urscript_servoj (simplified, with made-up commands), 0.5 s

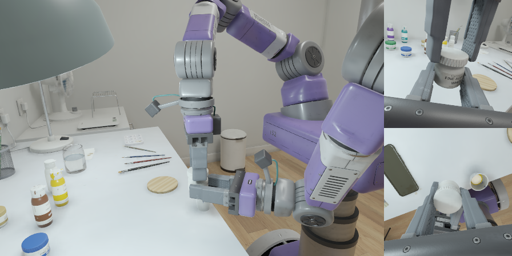R joints -8 58 31 89 -52 61 -105, 465 59 892, 0 0 -100, -22 -98 0, 44. L joints 24 69 3 126 124 84 -30, 463 60 851, 80 -60 0, -60 -80 -1, 41. Torso joints 207. Camera 619 515 1130, -29 -91 -29, -95 31 -3
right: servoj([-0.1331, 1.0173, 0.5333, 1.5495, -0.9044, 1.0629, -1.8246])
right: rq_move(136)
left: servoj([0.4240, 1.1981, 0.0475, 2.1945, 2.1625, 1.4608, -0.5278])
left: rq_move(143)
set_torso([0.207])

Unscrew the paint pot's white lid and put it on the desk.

right: servoj([-0.1328, 1.0069, 0.5382, 1.5524, -0.8981, 1.0704, -1.8356])
right: rq_move(163)
left: rq_move(169)
